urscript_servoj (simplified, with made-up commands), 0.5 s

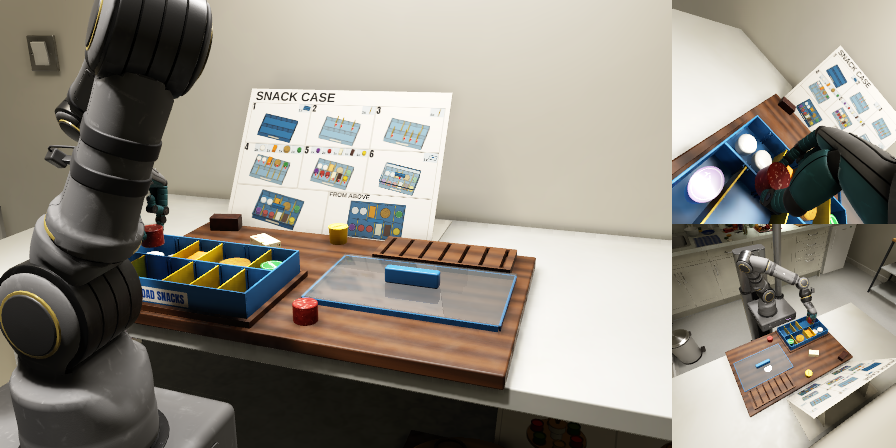R joints 88 28 130 134 -63 51 78, 375 150 110, 0 0 -100, 100 -1 0, 18, tips 13 18 105, 12 59 106, 5 38 52. Torso joints 492. Base. Camera -365 -441 406, 88 35 -31, 36 -93 -2
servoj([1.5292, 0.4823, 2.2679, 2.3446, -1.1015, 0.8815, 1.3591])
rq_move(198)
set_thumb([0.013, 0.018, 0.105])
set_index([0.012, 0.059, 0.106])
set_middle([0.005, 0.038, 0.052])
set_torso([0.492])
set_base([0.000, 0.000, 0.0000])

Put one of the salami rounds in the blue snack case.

servoj([1.5054, 0.5560, 2.3287, 2.4468, -1.1568, 0.9476, 1.4817])
rq_move(245)
set_thumb([0.013, 0.028, 0.103])
set_index([0.014, 0.048, 0.103])
set_middle([0.005, 0.037, 0.053])
